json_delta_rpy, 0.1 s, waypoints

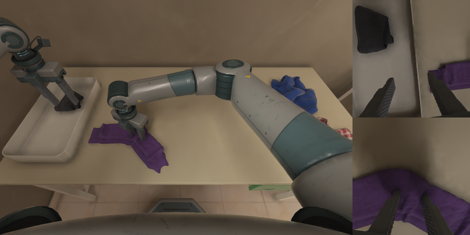R 452 174 816, 0 0 -100, -42 -91 0, 44. L 527 443 958, 0 1 -100, 4 -100 -1, 66. Base. Head 0 55. Camera 127 3 1422, 57 0 -82, 0 -100 0

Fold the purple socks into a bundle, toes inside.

{"right": {"position": {"x": -0.2, "y": -0.4, "z": -3.6}, "rotation": {"roll": 0.0, "pitch": 0.3, "yaw": -0.2}}, "left": {"position": {"x": 0.1, "y": 0.1, "z": 0.1}}, "base": {"forward": -0.9, "left": 0.1, "turn_left": 0.0}, "head": {"pan": 0.2, "tilt": 0.0}}
